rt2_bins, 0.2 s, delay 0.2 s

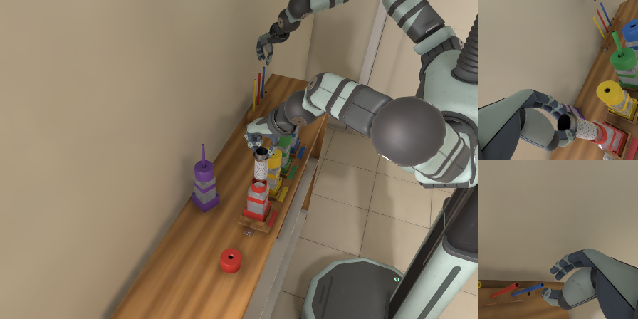R 608 -311 205, 1 0 -100, 77 -64 1, 24, tips 13 21 104, 20 58 105, 5 57 105, -8 33 55. L 444 191 251, 0 0 -100, -94 34 0, 25, tips 13 -19 104, 20 -56 105, 5 -58 105, -9 -36 47. Base. Camera 245 875 875, 26 -69 -68, -93 -37 2

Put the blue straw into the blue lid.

0 128 128 118 128 128 128 199 128 127 128 128 129 128 128 128 128 128 128 128 128 128 117 128 128 128 222 128 128 128 128 128 128 128 128 128 128 128 128 128 128 128
